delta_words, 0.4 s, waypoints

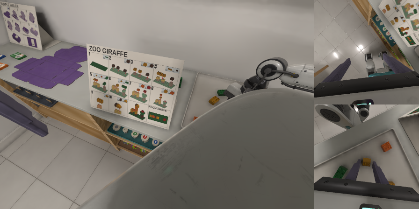R 291 462 268, -20 97 -14, -55 1 84, 45. L -277 204 61, 0 100 0, 80 0 60, 128. Base. Head -37 52. Camera 499, 0 78 62, 100 0 0

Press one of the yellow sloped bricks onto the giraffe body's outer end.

R down 9 cw 1 L right 0 B500500500 E500500
